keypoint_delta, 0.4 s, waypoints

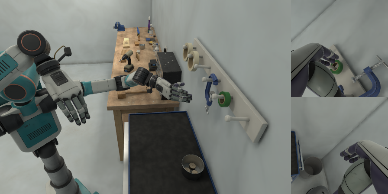R -227 394 458, 0 100 0, 75 0 -66, 93, tips 15 -10 122, 21 103 119, 4 105 123, -13 105 119, -28 101 98. L 179 499 700, 99 5 11, -11 -9 99, 93, tips 15 10 122, 21 -104 119, 4 -105 123, -13 -105 119, -28 -101 98. Camera 988, 0 60 80, 100 1 0

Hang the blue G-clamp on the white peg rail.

done
